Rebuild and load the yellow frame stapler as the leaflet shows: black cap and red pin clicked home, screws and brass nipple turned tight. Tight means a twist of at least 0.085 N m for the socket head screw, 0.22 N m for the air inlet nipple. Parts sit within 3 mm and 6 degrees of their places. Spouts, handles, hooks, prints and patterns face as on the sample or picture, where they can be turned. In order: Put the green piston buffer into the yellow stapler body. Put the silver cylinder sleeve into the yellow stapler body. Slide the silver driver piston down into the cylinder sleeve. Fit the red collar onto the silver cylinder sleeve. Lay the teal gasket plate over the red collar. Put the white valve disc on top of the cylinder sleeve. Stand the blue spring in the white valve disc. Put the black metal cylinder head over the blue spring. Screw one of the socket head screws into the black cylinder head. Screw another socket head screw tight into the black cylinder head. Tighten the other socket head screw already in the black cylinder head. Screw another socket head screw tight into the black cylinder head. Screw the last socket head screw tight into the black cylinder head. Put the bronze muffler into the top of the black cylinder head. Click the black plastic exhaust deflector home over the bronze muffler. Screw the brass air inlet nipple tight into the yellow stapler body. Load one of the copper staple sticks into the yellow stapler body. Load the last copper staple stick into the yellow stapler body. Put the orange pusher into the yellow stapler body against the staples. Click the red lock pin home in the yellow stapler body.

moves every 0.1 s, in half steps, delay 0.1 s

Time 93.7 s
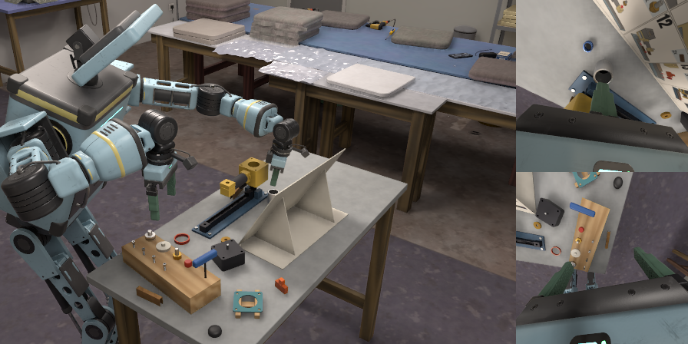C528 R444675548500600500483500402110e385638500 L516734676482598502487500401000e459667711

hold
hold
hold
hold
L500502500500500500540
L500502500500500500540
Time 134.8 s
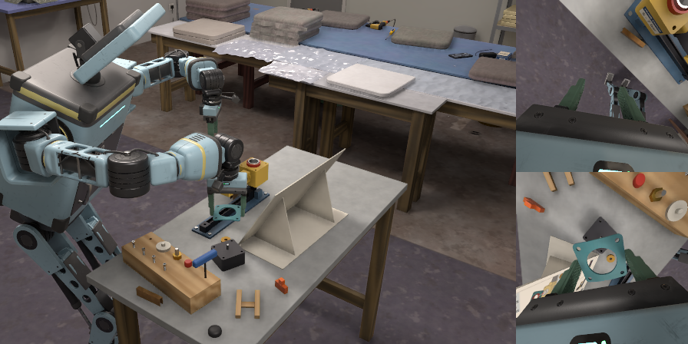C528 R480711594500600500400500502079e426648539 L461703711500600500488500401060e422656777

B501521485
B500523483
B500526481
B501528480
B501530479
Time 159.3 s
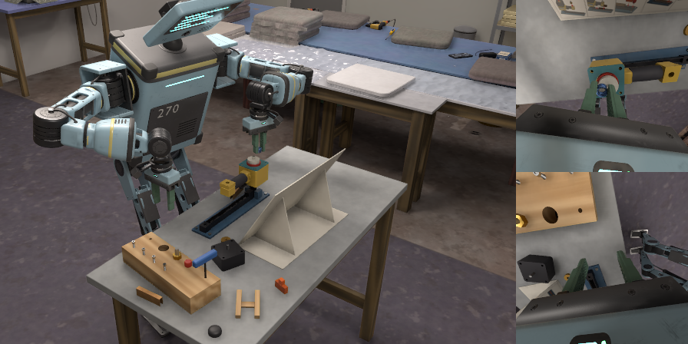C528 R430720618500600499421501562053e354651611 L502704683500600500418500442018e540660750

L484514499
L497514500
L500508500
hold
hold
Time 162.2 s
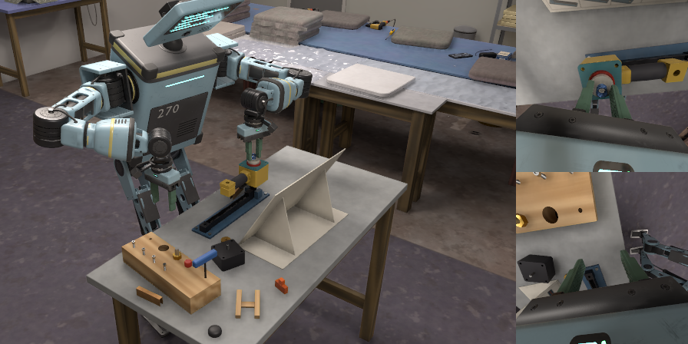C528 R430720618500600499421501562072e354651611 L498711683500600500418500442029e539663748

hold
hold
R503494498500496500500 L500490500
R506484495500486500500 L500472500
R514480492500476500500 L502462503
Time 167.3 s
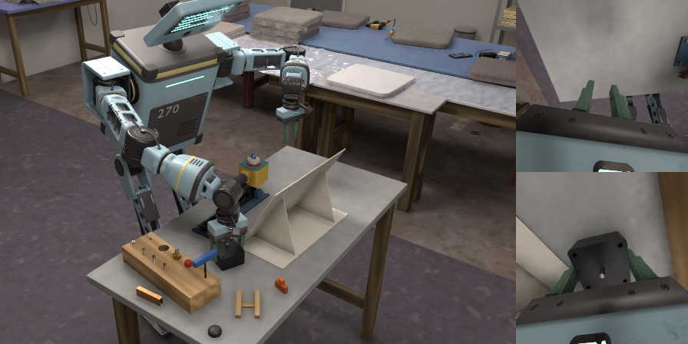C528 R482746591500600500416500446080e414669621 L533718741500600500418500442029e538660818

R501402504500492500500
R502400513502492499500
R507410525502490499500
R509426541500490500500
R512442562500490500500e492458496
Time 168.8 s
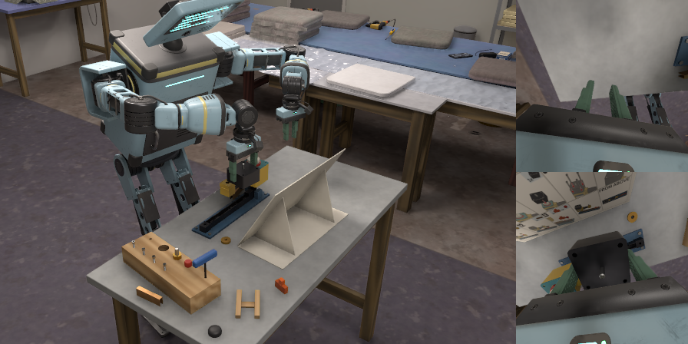C528 R492705645500600499432499426080e418645622 L533718741500600500418500442029e538660818

R521472607503488500500e549478541
R519474604500490500500
R519476598500492500500
R516488583500492500500
R512496566500494500500
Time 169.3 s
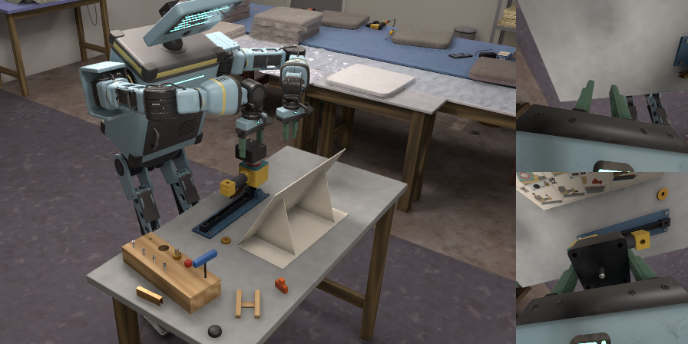C528 R497698674500600499440499420080e431639633 L533718741500600500418500442029e538660818

R509506541500496500500
R505514519
R502514506
R500506500
hold
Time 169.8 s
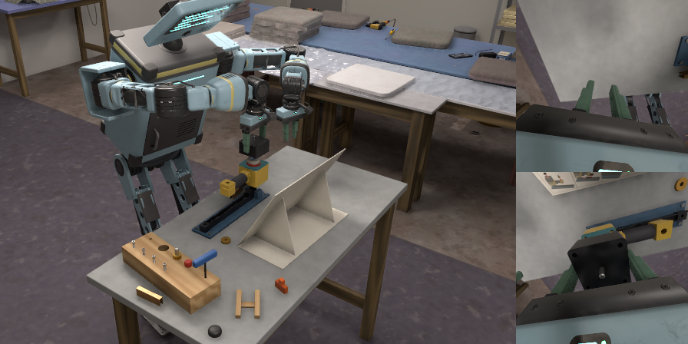C528 R499700684500600499442499418080e437641639 L533718741500600500418500442029e538660818

hold
R498498501
hold
hold
hold
R498504501502498499500
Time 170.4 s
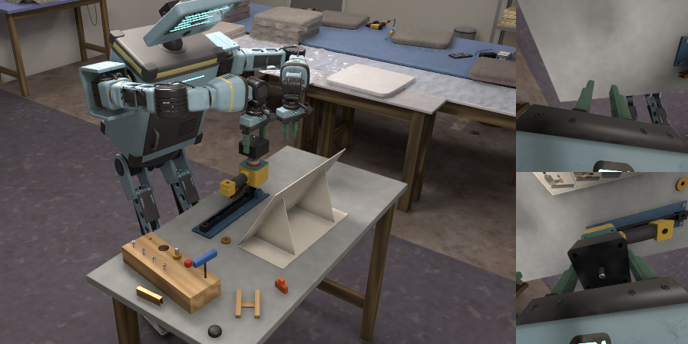C528 R499701684500600499442499418080e437641639 L533718741500600500418500442029e538660818

R497512500502496499500
R497520500
R498526501
R500530503
R500528500
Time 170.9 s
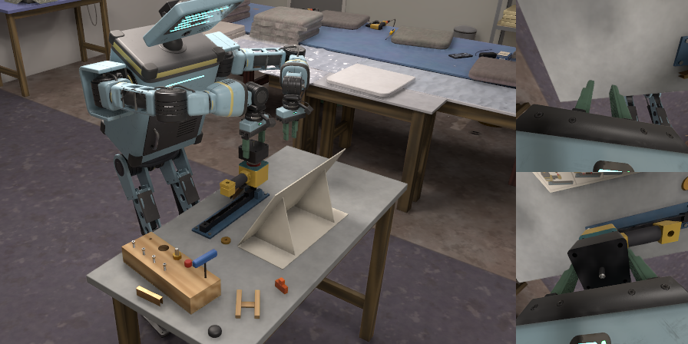C528 R499706684500600500444500417080e436643638 L533718741500600500418500442029e538660818

R500522500
R500516500
R500514500
R500512500
R500506500
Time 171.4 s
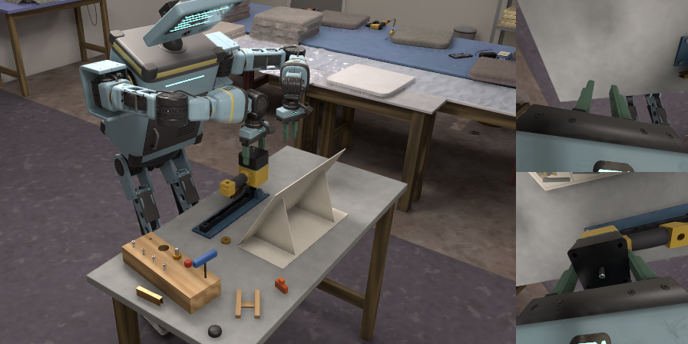C528 R499712684500600500444500417080e437647638 L533718741500600500418500442029e538660818

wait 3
L500500500
hold
hold
R499506498
hold
hold
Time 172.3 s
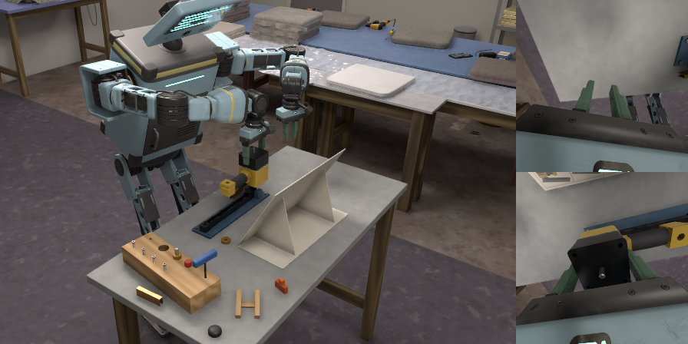C528 R499712684500600500444500417080e437647638 L533718741500600500418500442029e538660818

hold
hold
R499508498500500500510
hold
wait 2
R498494501
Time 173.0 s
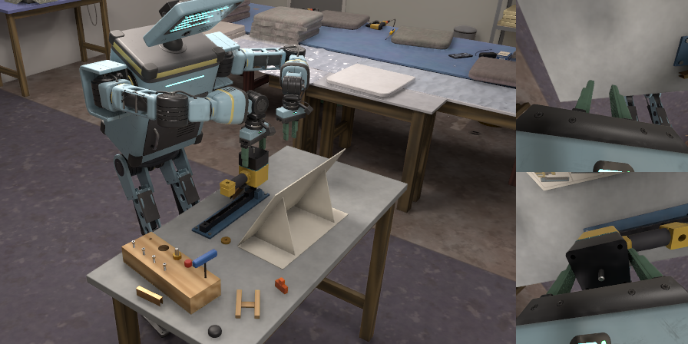C528 R499713684500600500444500417090e437648638 L533718741500600500418500442029e538660818

R498486501
R500472500
R500458500
R500452500
R500450500
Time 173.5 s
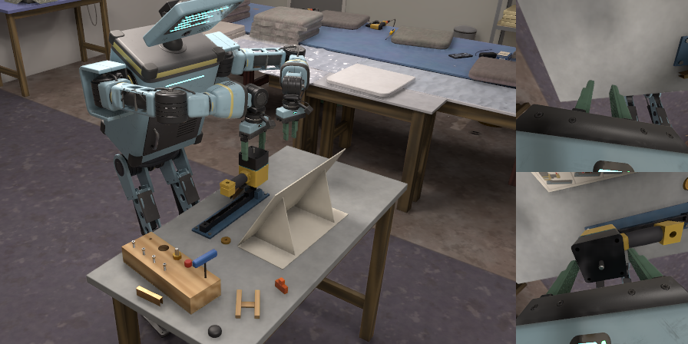C528 R499706684500600500444500417090e436645638 L533718741500600500418500442029e538660818

R496456495e494472499
R492462489e487472492
R479474476500502500500
R463486461
R448502442
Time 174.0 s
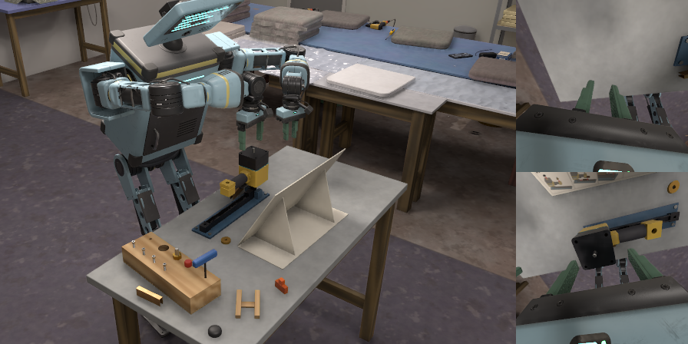C528 R495696680500600500443500418090e433638636 L533718741500600500418500442029e538660818

R437512430
R429520423501502502500
R428524422
R429524421e411510449
R431522422e409508456
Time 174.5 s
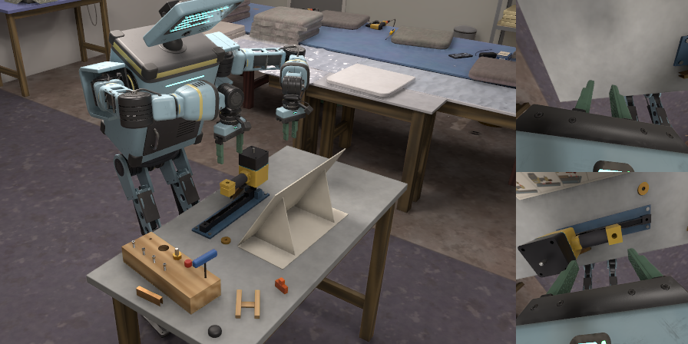C528 R477700660500600500442501418090e414640620 L533718741500600500418500442029e538660818

R429522420500502500500e409512463
R428524422
R428524422
R429522423498502501500
R429522423
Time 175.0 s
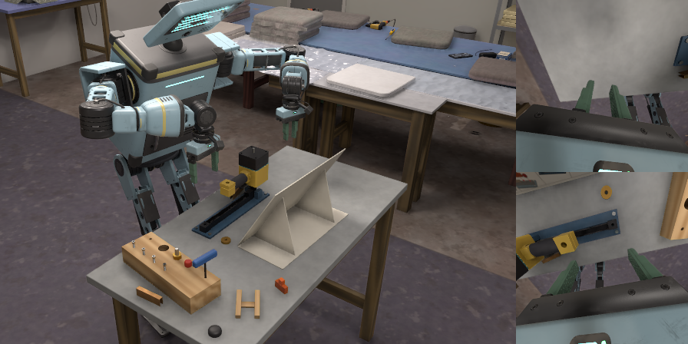C528 R458706639501600500442501419090e388644611 L533718741500600500418500442029e538660818

R431522422e414512495
R429524420e413508501
R428522422501502502500
R429524423
R429524423
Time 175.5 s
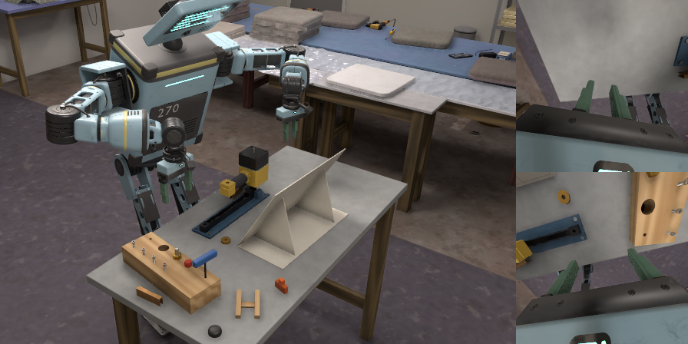C528 R439712617500600501440501420090e364648610 L533718741500600500418500442029e538660818

R429522423
R429522420500502500500
R432522424
R434524427498502501500
R443528438
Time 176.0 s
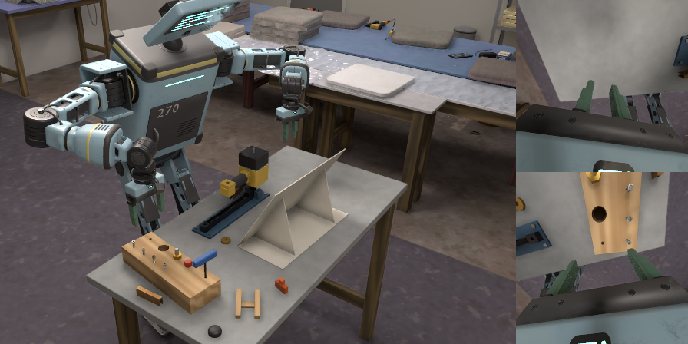C528 R420718596500600501440501420090e346653614 L533718741500600500418500442029e538660818

R456528453
R473528471e488500504
R488524487
R496514495
hold
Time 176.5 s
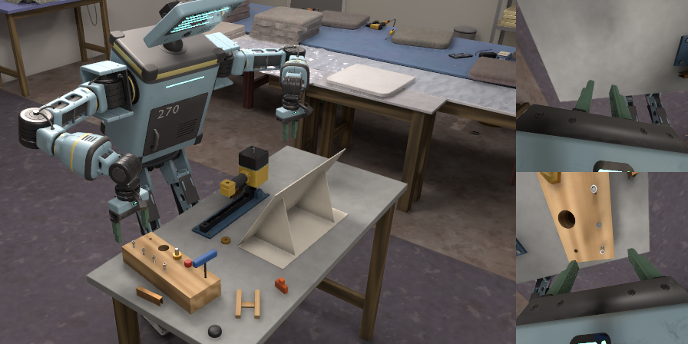C528 R412726587500600500439500420090e341654615 L533718741500600500418500442029e538660818

R500502500
hold
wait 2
R502516496500500500460
R504530492500500500460
R502536493500500500460
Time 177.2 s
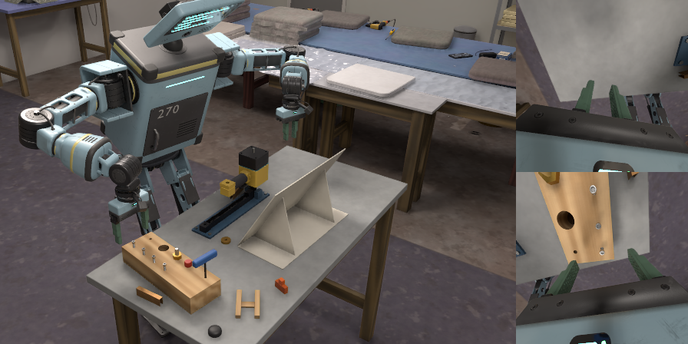C528 R412727586500600500439500421083e342655615 L533718741500600500418500442029e538660818

R502530499500500500460
R498518501500500500468
hold
hold
R500500500
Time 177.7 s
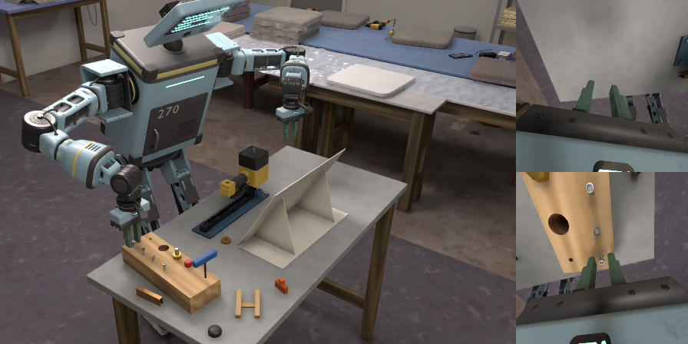C528 R412733586500600500439500421022e344656615 L533718741500600500418500442029e538660818

hold
hold
R500500500500500500485
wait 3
R500492500
R500476500500500500497
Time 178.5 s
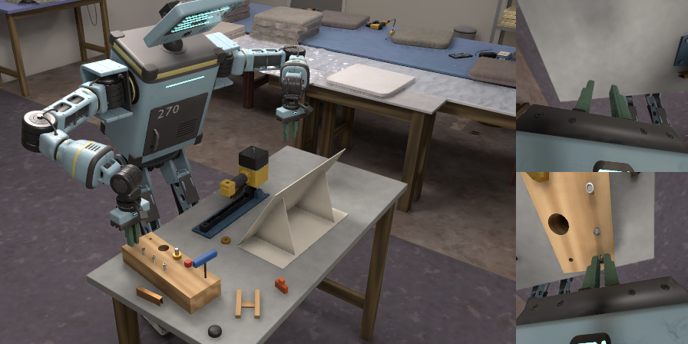C528 R412733586500600500439500421009e344656615 L533718741500600500418500442029e538660818

R500456500
R500442500
R505440504500498500500
R510448513500492500500
R522454529500486500500
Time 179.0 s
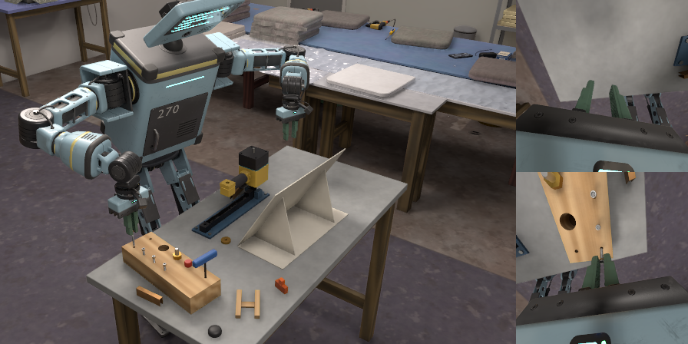C528 R412722586500600500440500420009e342654615 L533718741500600500418500442029e538660818

R542458551502482499500e518482494
R558464569502478499500
R566470580500476500500
R568476586501478502500
R568476586500478500500
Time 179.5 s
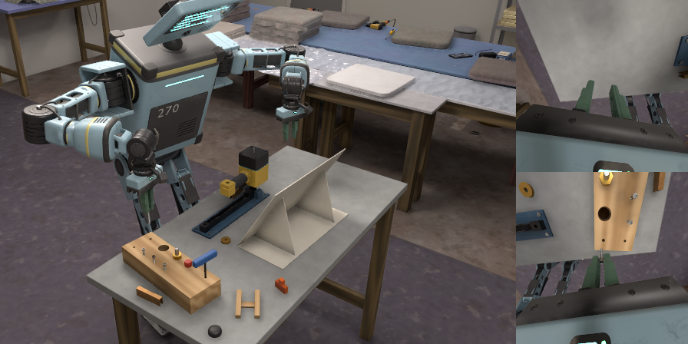C528 R424711601500600500455500411009e347650613 L533718741500600500418500442029e538660818

R568476586500478500500e562480486
R569474588500476500500e573476487
R569474588502476499500e578478491
R568476586502478499500e585480496
R570472585502478499500
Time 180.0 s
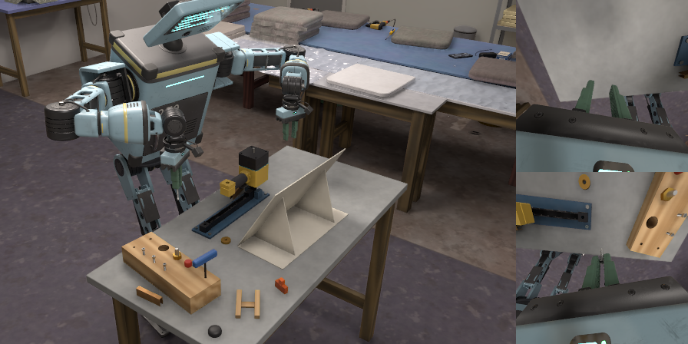C528 R442704625500600500475500403009e366645610 L533718741500600500418500442029e538660818

R568474586500478500500
R569476588500476500500
R569476588502476499500e599478520
R568474586502478499500e596476527
R568474586500478500500e597478535
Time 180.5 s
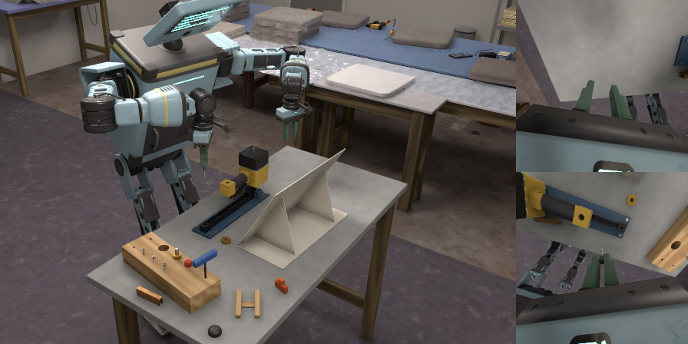C528 R461697649500600500497500400009e392640612 L533718741500600500418500442029e538660818

R568474586500478500500e593482540
R568474586500476497500e592484548
R568476586500476497500e590486555
R568474586502478499500e587488562
R567476585500478500500e581488567
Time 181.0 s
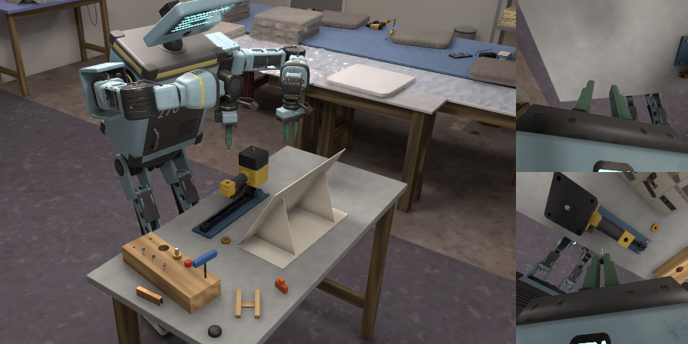C528 R479690673500600500519500402009e418635624 L533718741500600500418500442029e538660818

R563480580500478500500e571490567
R553490570502482499500
R541502554500486497500
R527510532499492498500
R514518515500496500500
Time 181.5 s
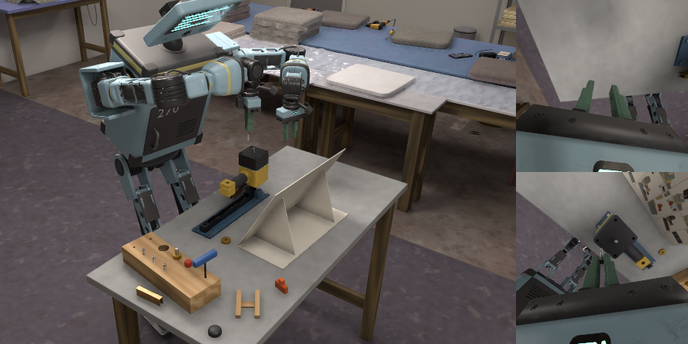C528 R495687693500600501536501407009e436633641 L533718741500600500418500442029e538660818

R504516505
R500508500
hold
hold
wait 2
R499510498496500498500
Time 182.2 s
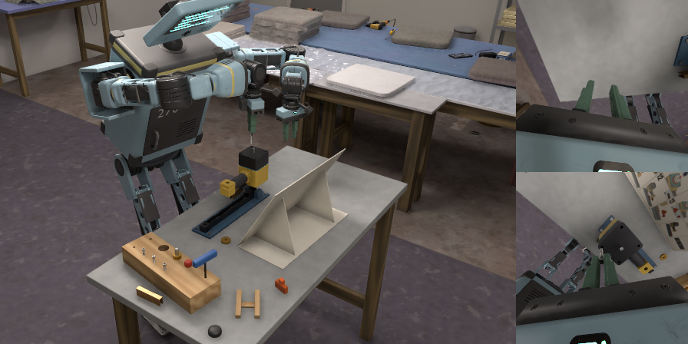C528 R497689695500600501538501407009e438635643 L533718741500600500418500442029e538660818

R499518498494500499500
R500518500
R503514500
R500512500499500498500
R499510498
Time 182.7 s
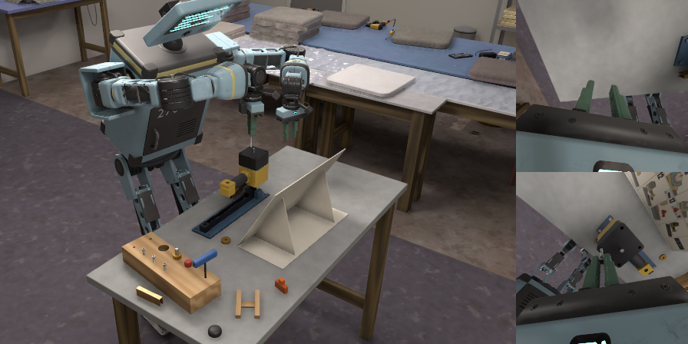C528 R497693695501600498538498407009e439636643 L533718741500600500418500442029e538660818

R499506498
hold
hold
R500500500
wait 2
R500510500
R500522500
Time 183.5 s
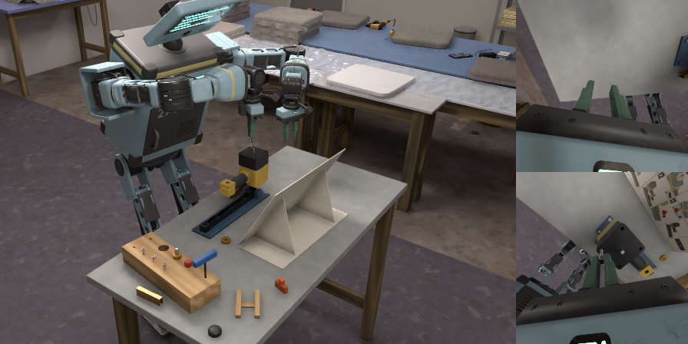C528 R497694695501600498538497407009e439637643 L533718741500600500418500442029e538660818

R500532500
R500534500
R500530500
R500524500
R501518502
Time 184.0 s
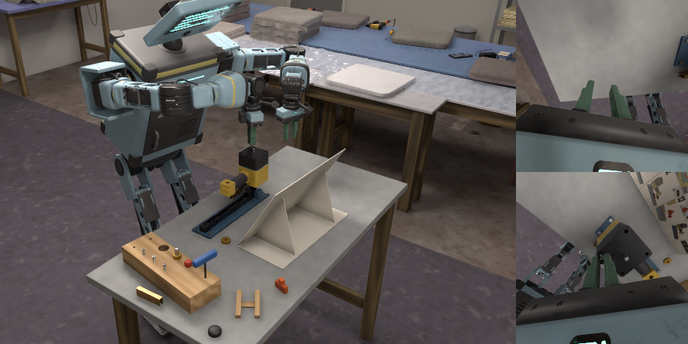C528 R496702695501600498538498407009e440641643 L533718741500600500418500442029e538660818

R501512502
R500506500500500500504
hold
hold
hold
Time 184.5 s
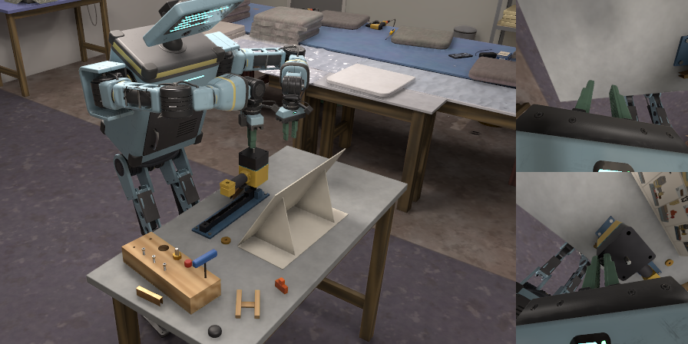C528 R497704695502600498538497407009e440642643 L533718741500600500418500442029e538660818

hold
R500506500502544499490e501496502
R500506500503588500500
R500504500504604499500
R500504500504606499500e496490498
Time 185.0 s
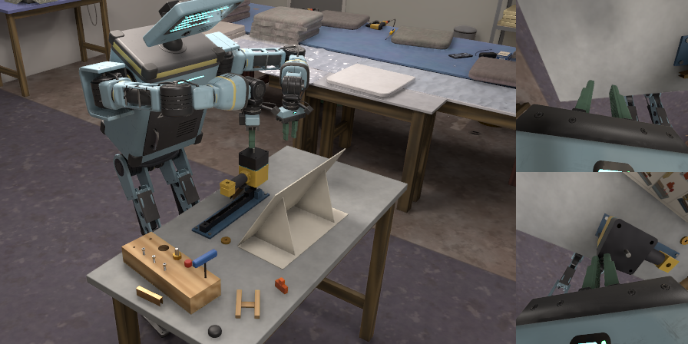C528 R497704695501600498497498400009e440641643 L533718741500600500418500442029e538660818

R500504500504606499500
R500504500503608500500
R500504500502608499500
R499504498502606499500
R499504498502606499500e496482501
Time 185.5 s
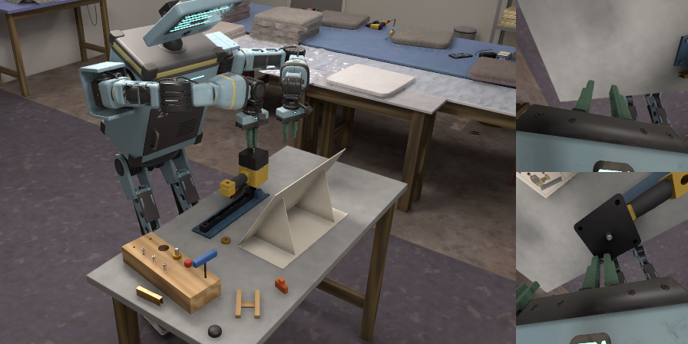C528 R497704695501600500415501448009e440638643 L533718741500600500418500442029e538660818

R499504498503608500500
R499504498501608502500
R499502498501608502500
R499502498500606500500
R499502498501606502500e500476510
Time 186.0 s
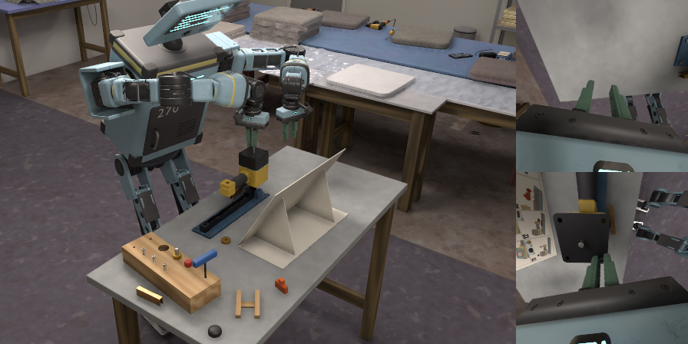C528 R497705695501600501410501543009e439635644 L533718741500600500418500442029e538660818

R497500500501606502500
R497500500500608500500
R497498500501608502500
R497498500501606502500
R497498500501606502500
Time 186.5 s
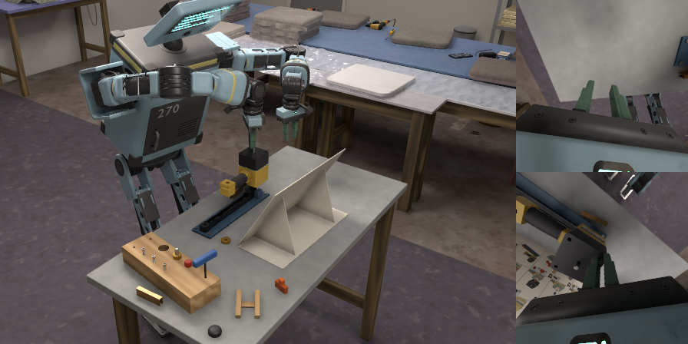C528 R497705695501600501488499599008e439629646 L533718741500600500418500442029e538660818

R498496501501606502500
R498496501501606502500e497468520
R498496501502608499500
R498494501500606500500
R498494501501606502500
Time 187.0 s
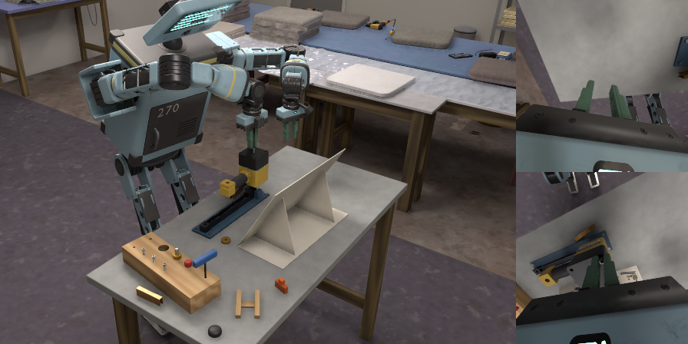C528 R497705695501600500577499564008e439622650 L533718741500600500418500442029e538659818

R500494503503606500500
R500492503503604500500
R500492503503604500500
R500492503502598499500e497484512
R500490503500562500500e497494502
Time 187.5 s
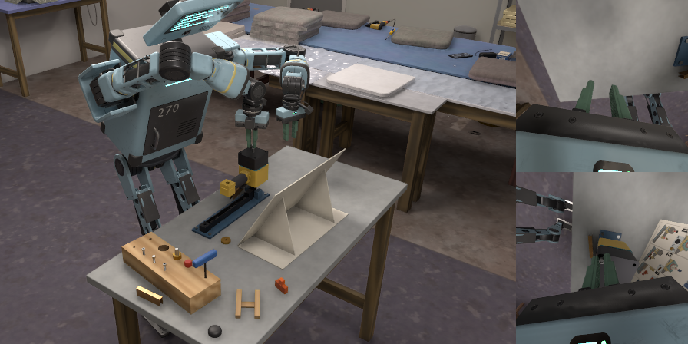C528 R497705695501600501596499472008e438615656 L533718741500600500418500442029e538660818

R500490503502524499500
hold
hold
R500492503500454500510
R500492503500410500506
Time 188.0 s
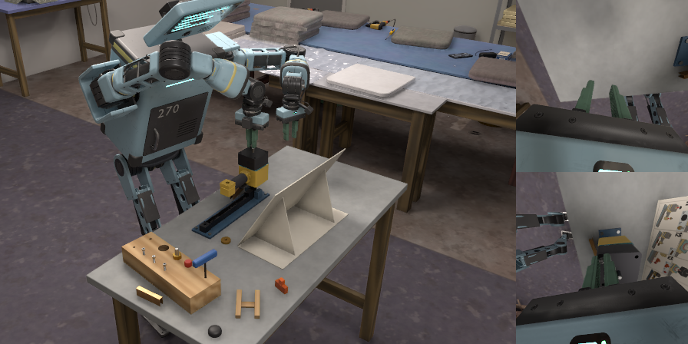C528 R497705695501600500591499458008e438615656 L533718741500600500418500442029e538660818

R500494500500394500500
R499502498500392500500
R502504499500392500500
R500504500499394498500
R499502498499394498500
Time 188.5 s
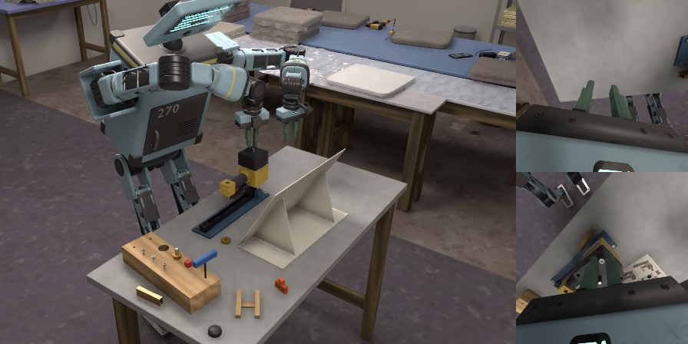C528 R497704695501600501585499553014e438622650 L533718741500600500418500442029e538660818

R499500498497394500500
R500502500498394501500
R500502500500394500500e503522490
R500502500500394500500
R500500500499392498500
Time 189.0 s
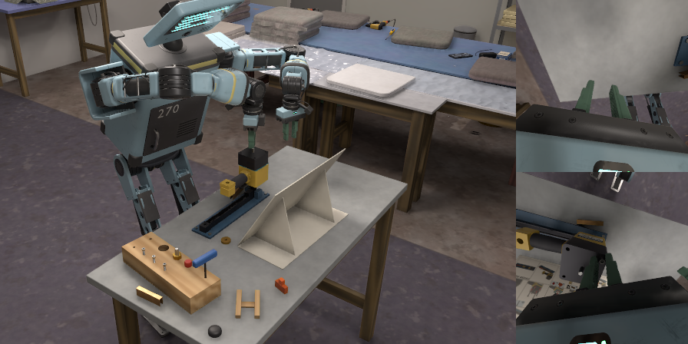C528 R497705695501600501501499600014e439629646 L533719741500600500418500442029e538660818

R500500500499392498500
R499502498500394500500e502514496
R499502498498394501500
R500500500500394500500
R500502500500394500500
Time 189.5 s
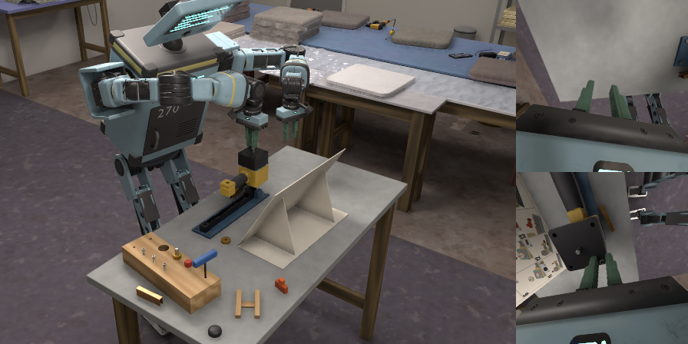C528 R497705695501600500416500554014e439634644 L533718741500600500418500442029e538660818

R502500499499394498500
R500500500499394498500
R498500501500394500500
R500500500498392501500
R500500500498392501500e504508502
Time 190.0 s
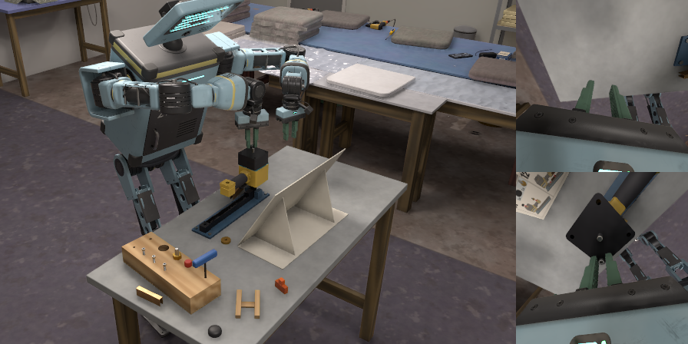C528 R497705695501600501409501459014e439639642 L533718741500600500418500442029e538660818

R500500500500394500500
R500500500500394500500
R500500500499392498500
R500502500499394498500
R500500500500394500500e500504500
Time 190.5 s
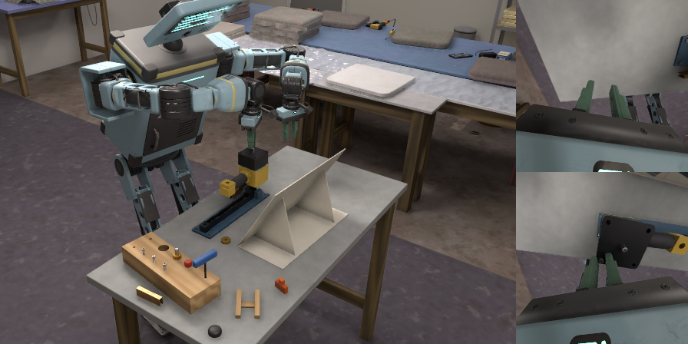C528 R497705695501600501487501401014e439643642 L533718741500600500418500442029e538660818

R500500500498400501500
R500500500500438500500
R500502500500478500500
hold
hold
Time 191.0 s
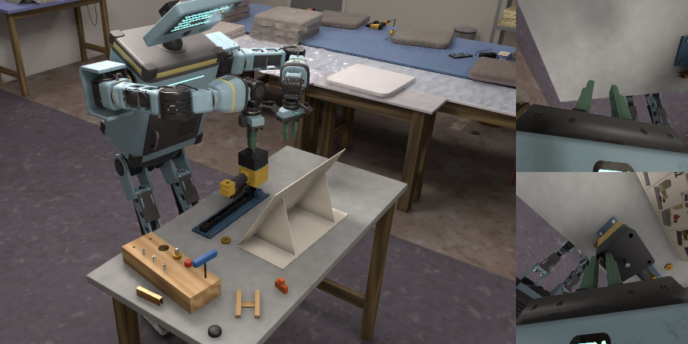C528 R497705695501600501543500410014e439644641 L533718741500600500418500442029e538660818

R500500500500546500485
R500500500500590500500
R500500500500606500500
R502500499500608500500
R502500499500606500500e498484501
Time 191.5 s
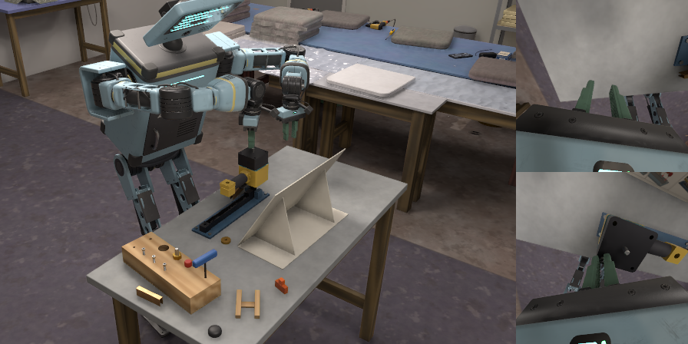C528 R496705695501600500481501402008e439643642 L533718741500600500418500442029e538660818

R500500497502606499500
R500500497502608499500
R500500497502608499500
R500500497502608499500
R499500496500608500500e498480504
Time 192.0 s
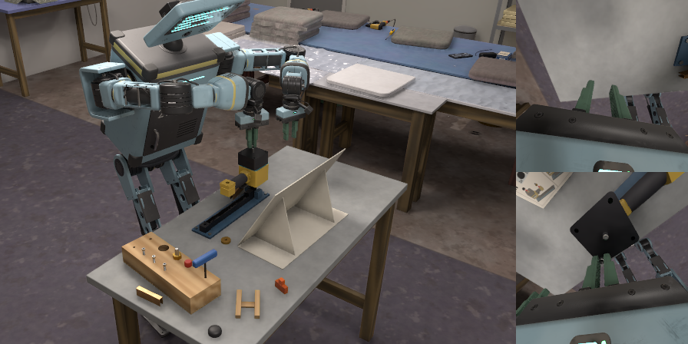C528 R497705695501600501407501462008e440640643 L533718741500600500418500442029e538660818

R499500496500610500500
R499500496500608500500
R499500496500608500500
R498498497500608500500
R498498497502608499500e495476504
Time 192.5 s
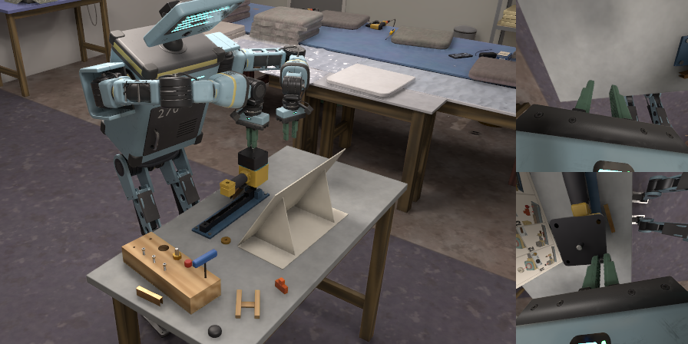C528 R497705695501600500419500559008e439636644 L533718741500600500418500442029e538660818

R498498497502608499500
R498498497500608500500
R496498498501608502500
R496498498501608502500
R496498498501606502500e500474513
